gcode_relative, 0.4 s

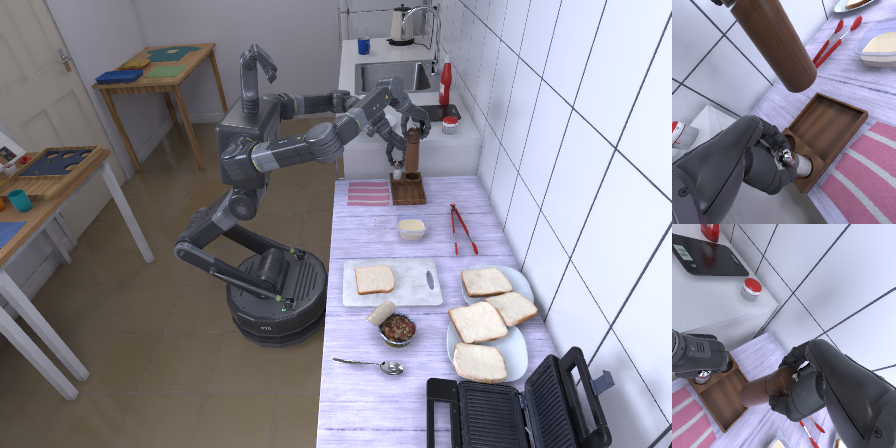R 640 -1 282, 0 0 -100, 90 44 0, 38, tips 16 20 124, 21 73 126, 4 74 126, -12 66 122, -27 69 110. L 589 110 97, 0 0 -100, -97 26 0, 25, tips 15 -27 124, 21 -66 126, 4 -67 125, -12 -60 122, -28 -63 109. Base. Camera 554 -1349 953, -13 77 -62, 99 11 -7

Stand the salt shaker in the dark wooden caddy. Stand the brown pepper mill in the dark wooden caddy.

T1 G91 G1 X0.0 Y0.0 Z0.0 A0.0 B0.0 C0.0 S23.3
T2 G91 G1 X-0.1 Y-0.3 Z-9.6 A0.0 B0.1 C0.0 S10.6
